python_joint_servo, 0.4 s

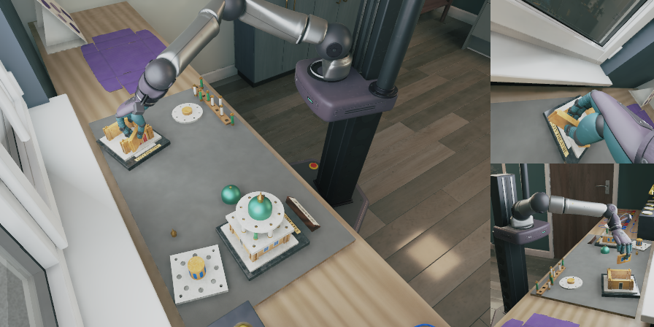R joints 23 72 74 73 -105 70 81, 722 85 131, 1 1 -100, 91 -42 0, 7, tips 15 36 124, 23 58 126, 6 58 125, -10 42 56, -22 42 51. Torso joints 656. Base. Camera 603 901 798, -18 -66 -73, -96 27 -1
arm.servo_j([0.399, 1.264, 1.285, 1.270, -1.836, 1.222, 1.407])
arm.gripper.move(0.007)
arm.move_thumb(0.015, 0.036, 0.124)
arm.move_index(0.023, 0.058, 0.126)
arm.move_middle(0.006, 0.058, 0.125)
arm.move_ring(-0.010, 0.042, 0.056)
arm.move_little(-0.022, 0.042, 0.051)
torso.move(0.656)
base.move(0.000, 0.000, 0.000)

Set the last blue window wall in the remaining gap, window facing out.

arm.servo_j([0.508, 1.303, 1.353, 1.217, -1.744, 1.008, 0.931])
arm.gripper.move(0.000)
arm.move_thumb(0.016, 0.049, 0.119)
arm.move_index(0.022, 0.051, 0.123)
arm.move_middle(0.006, 0.051, 0.122)
arm.move_ring(-0.011, 0.042, 0.057)
arm.move_little(-0.021, 0.041, 0.052)
